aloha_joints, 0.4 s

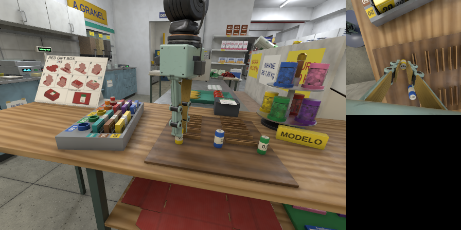R joints 34 38 107 0 34 75, 641 -418 67, 0 0 -100, 95 -32 0, 25. Torso joints 149. Camera 189 -479 275, 92 17 -34, 20 -98 4
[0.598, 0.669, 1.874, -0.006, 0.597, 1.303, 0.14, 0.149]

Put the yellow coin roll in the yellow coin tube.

[0.590, 0.633, 1.867, -0.006, 0.640, 1.313, 0.01, 0.149]
